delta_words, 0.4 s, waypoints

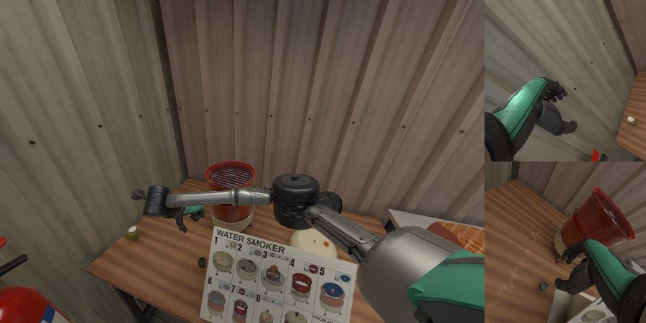R -181 469 411, 0 100 1, 38 -1 93, 41, tips 15 19 124, 24 75 126, 6 75 125, -10 40 66, -21 40 59. L -503 78 287, -21 92 31, 49 38 -79, 58, tips 15 -10 124, 21 -83 125, 4 -83 126, -13 -84 122, -27 -86 109. Base. Head -23 26. Camera 691, 1 47 88, 100 -1 0

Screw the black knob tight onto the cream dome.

R right 15 down 133 near 20 tipnear 2 cw 15 close 1t500500500i500500500m500500500r500500500l500500500 L right 0 close 1t500500500i500500500m500500500r500500500l500501500 B500500500
